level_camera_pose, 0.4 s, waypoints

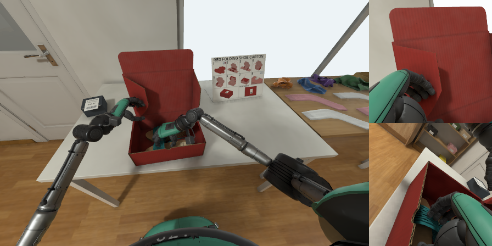R -85 502 333, -13 99 0, -99 -13 0, 48, tips 15 16 124, 20 77 125, 4 80 126, -13 78 122, -27 80 109. L -186 371 422, 53 68 50, 12 52 -84, 45, tips 15 -16 124, 22 -75 125, 4 -77 125, -13 -78 122, -28 -80 109. Base. Head -9 43. Camera 1352, 1 73 69, 100 -1 0
R479625333487599500401487500048t500500500i500500500m500500500r500500500l500500500 L453593356553568550512552416045t500500500i500500500m500500500r500500500l500500500 B500500500 E500500

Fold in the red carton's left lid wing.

R479627333489599499401489500046t499500500m500497500 L458595370545563563520562424046i500498501
